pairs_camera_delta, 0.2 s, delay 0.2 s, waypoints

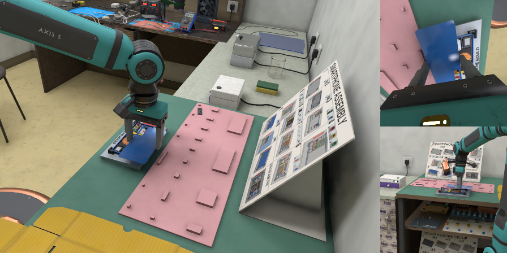R -125 37 784, -9 83 56, -95 -24 20, 74. Camera 523, 9 -83 -55

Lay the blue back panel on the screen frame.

position x=-5 y=-4 z=+7 rotation rx=-0.1 ry=+0.4 rz=+0.3 grip=-2
